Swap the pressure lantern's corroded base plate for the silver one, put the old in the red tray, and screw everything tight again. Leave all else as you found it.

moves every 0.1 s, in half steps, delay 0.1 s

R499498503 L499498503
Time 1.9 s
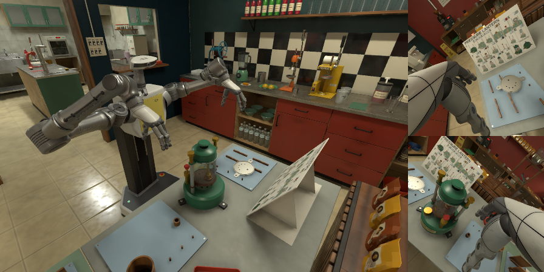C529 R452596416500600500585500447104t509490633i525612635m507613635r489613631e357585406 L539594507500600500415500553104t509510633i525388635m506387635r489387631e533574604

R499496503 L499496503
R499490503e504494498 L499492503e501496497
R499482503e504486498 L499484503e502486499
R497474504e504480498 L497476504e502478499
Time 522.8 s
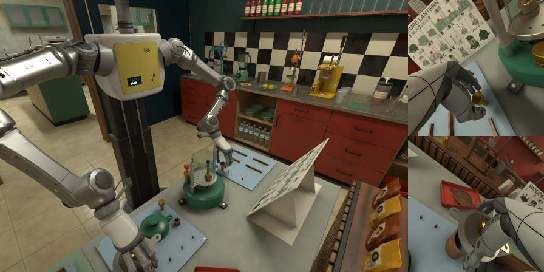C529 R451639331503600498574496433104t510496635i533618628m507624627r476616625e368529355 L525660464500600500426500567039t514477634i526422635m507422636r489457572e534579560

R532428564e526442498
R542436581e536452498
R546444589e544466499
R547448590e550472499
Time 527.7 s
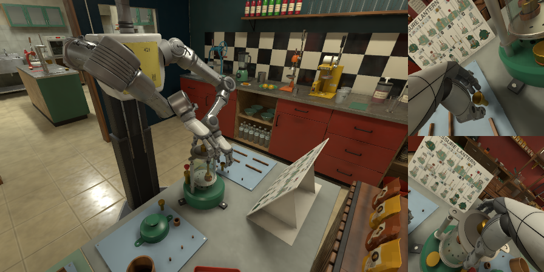C529 R499615425502600497575496434104t510496635i533618628m507624627r477616625e443519377 L525660464500600500426500567039t514477634i526422635m507422636r489457572e534579560

R496514501
R498514501
R497510500e506504505
R497504500e506500505
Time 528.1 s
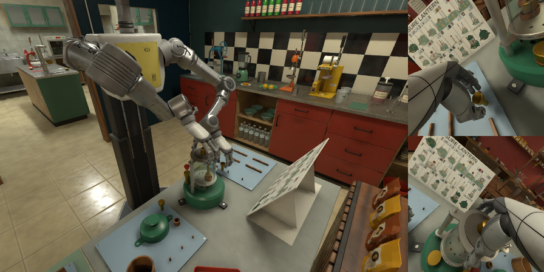C529 R499619425502600497575497434104t510496635i533618628m507625627r477616625e443522377 L525660464500600500426500567039t514477634i526422635m507422636r489457572e534579560

Re500500500
R496498501
hold
hold
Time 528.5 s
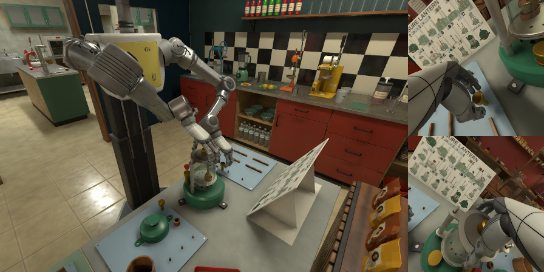C529 R499620425502600497575496434104t510496635i533618628m507625627r477616625e443522377 L525660464500600500426500567039t514477634i526422635m507422636r489457572e534579560

hold
Rt501505501i499498501m500498500r501498501
Rt500501500i500500501m500500501r500500501
Rt500499500i500501500m500501500r500501500
Rt500499499i500501499m500501499r500501499
R497496500t500499499i500501498m500501498r500501498
Rt500499499i500502498m500501498r500502498
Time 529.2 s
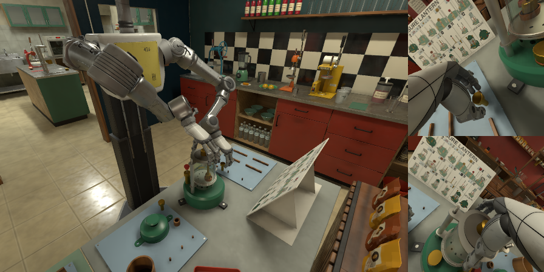C529 R499620425502600497575496434104t509494634i534620628m507626627r476618625e443522377 L525660464500600500426500567039t514477634i526422635m507422636r489457572e534579560

Rt499494497i500506496m500505496r500506496
R497494500t498484494i496513492m500509493r506514493
R497474500t497478491i494515491m500509494r507515492
R496452501t498482492i494511493m500505496r507511495
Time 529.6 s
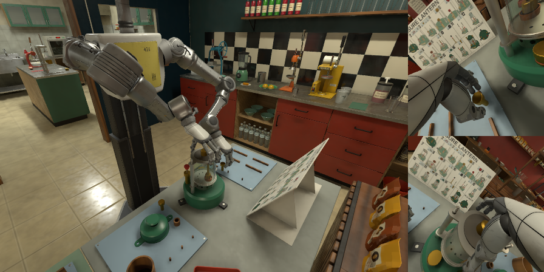C529 R499619425502600497575496434104t509489631i533626623m507631622r477624621e443522377 L525660464500600500426500567039t514477634i526422635m507422636r489457572e534579560

R494424499t499490495i496505497m500501500r507505498e490440497
R490410493t499495497i497501500m500498501r505501500e481420492
R466438466500500503500i498499501m500498502r504499501
R440480438501500504500i499498502m500497502r502498502
